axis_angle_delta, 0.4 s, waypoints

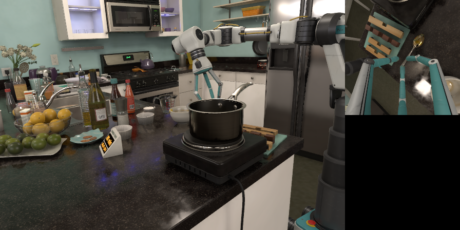R 513 -266 113, -11 33 -94, 28 -89 -35, 25, tips 0 -19 199, 17 10 200, -16 9 200. Base. Camera 1134 529 371, -45 -85 -28, -87 48 -5

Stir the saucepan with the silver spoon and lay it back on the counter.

position: 0.0 0.2 -2.5; rotation: 0.76 0.38 -0.53 0.5; gripper: 2.5; thumb: 0.0 0.0 0.0; index: 0.0 0.0 -0.1; middle: 0.0 0.0 -0.1
base: 0.0 0.0 0.0
